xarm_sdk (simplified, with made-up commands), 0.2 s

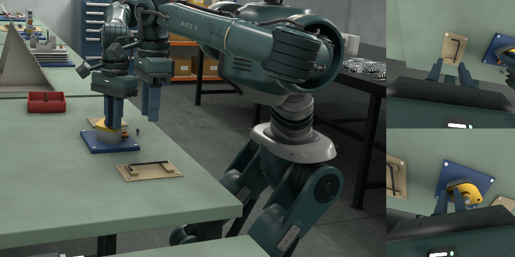R 452 29 65, 1 0 -100, 53 -85 0, 16. L 419 212 139, 0 0 -100, -1 -100 0, 38. Base. Camera 735 1183 417, -38 -88 -29, -92 38 7
right.set_servo_cartesian([451.7, 28.6, 64.6, 180.0, -0.4, 31.9])
right.set_gripper_position(122)
left.set_servo_cartesian([418.7, 211.8, 138.9, -179.9, 0.1, -0.3])
left.set_gripper_position(296)
base.move(0.0, 0.0, 0.0)

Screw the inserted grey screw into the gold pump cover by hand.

right.set_servo_cartesian([451.7, 28.6, 64.6, 180.0, -0.4, 50.4])
right.set_gripper_position(0)
left.set_servo_cartesian([418.5, 211.8, 139.0, -179.9, 0.1, -0.3])
base.move(-0.1, -0.1, 0.0)
